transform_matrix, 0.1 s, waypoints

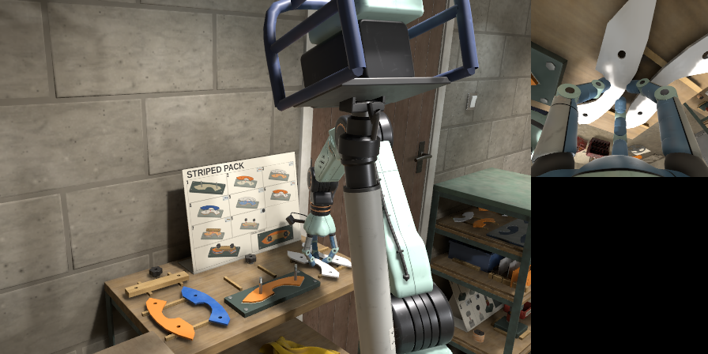R 376 -274 871, -1 0 -100, -12 -99 0, 24, tips 0 -22 146, 14 11 145, -16 11 145. Base. Camera -340 767 1480, 64 -72 -27, -74 -67 2
matrix: 0.993 -0.121 -0.009 0.376 -0.121 -0.993 0.002 -0.274 -0.009 -0.001 -1.000 0.871; gripper: 0.024; thumb: 0.000 -0.022 0.146; index: 0.014 0.011 0.145; middle: -0.016 0.011 0.145
base: 0.000 0.000 0.000

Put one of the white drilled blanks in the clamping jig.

matrix: 1.000 0.006 -0.008 0.377 0.006 -1.000 0.000 -0.256 -0.008 0.000 -1.000 0.917; gripper: 0.009; thumb: 0.000 -0.011 0.141; index: 0.011 0.004 0.142; middle: -0.013 0.005 0.143
